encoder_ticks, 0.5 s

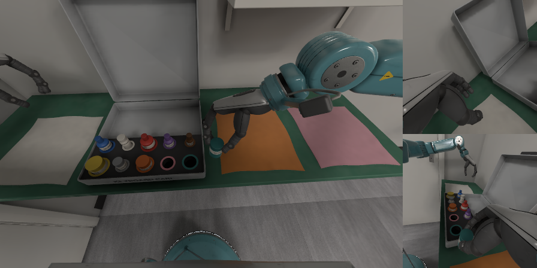R joints 121 49 -93 130 -73 45 -148, 400 -37 113, -38 26 -89, 57 82 -1, 26, tips 15 25 124, 21 66 126, 4 66 125. L joints 101 89 -61 102 101 -73 9, 524 437 151, -3 -21 -98, -99 15 0, 43, tips 15 -18 124, 21 -76 126, 4 -76 126. Torso joints 116. Base. Camera 234 0 374, 59 0 -81, 0 -100 0
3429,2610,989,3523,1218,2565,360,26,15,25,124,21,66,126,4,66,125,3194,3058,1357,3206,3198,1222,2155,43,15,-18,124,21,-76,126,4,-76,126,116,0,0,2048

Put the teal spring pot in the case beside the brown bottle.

3414,2461,986,3464,1190,2535,384,11,17,36,122,20,57,123,4,65,125,3195,3058,1358,3206,3199,1222,2155,43,15,-18,124,21,-76,126,4,-76,125,115,0,0,2048
